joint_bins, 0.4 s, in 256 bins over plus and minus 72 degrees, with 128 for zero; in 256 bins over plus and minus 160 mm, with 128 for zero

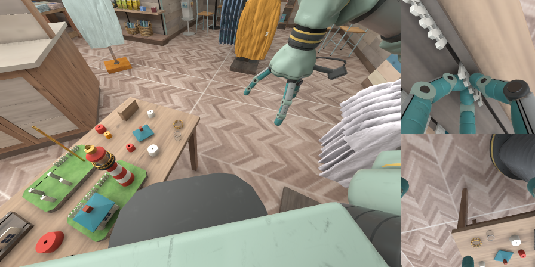R joints 114 57 -84 118 -117 136 91, 383 -279 1082, 0 0 -100, -23 97 0, 142, tips 0 -82 147, 71 41 147, -71 41 147. L joints 114 112 -123 64 -121 92 -14, 112 779 772, 0 0 -100, 52 86 0, 1, tips 0 11 146, 6 -5 145, -6 -5 146. Torso joints 311. Base. Camera 97 -11 1339, 61 -10 -79, -17 -99 0

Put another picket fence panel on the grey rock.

128 128 128 128 128 128 128 255 128 128 128 128 128 128 128 128 128 123 128 134 131 127 131 128 33 128 123 125 122 132 122 134 132 122 128 128 128 128
